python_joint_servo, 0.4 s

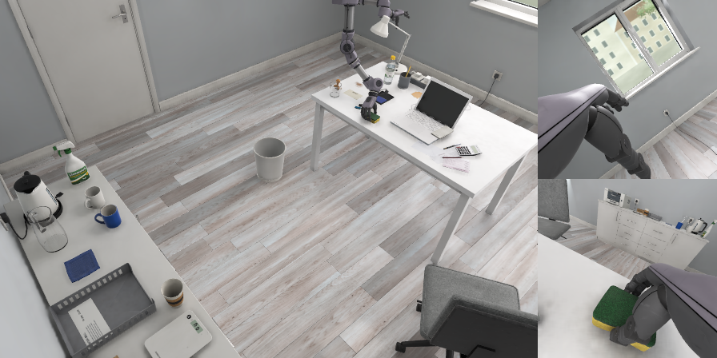R joints -2 10 46 -39 -59 152, 290 -506 751, 25 -21 -95, -52 -85 5, 55, tips 15 6 125, 23 76 126, 5 76 126, -13 75 122, -34 74 109. L joints -20 36 118 148 59 -102, 430 444 1023, 44 34 -83, -60 -57 -55, 96, tips 15 12 123, 26 -105 124, 5 -106 125, -16 -106 122, -40 -102 103. Torso joints 645. Base. Camera 138 -2856 2336, -17 70 -69, 97 23 0
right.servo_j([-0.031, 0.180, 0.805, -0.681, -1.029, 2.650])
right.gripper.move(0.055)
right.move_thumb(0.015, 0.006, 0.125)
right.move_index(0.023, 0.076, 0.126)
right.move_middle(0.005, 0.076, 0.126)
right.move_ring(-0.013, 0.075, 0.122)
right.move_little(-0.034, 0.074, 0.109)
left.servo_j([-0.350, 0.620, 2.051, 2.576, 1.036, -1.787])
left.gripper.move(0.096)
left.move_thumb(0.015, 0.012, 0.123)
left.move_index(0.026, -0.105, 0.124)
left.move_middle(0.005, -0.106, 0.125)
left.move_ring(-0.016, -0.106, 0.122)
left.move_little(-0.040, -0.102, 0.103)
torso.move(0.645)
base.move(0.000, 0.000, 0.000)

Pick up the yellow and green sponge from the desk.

right.servo_j([-0.080, 0.187, 0.939, -0.641, -1.098, 2.591])
right.gripper.move(0.021)
right.move_thumb(0.016, 0.031, 0.121)
right.move_index(0.022, 0.064, 0.123)
right.move_middle(0.005, 0.068, 0.124)
right.move_ring(-0.012, 0.068, 0.121)
right.move_little(-0.032, 0.069, 0.109)
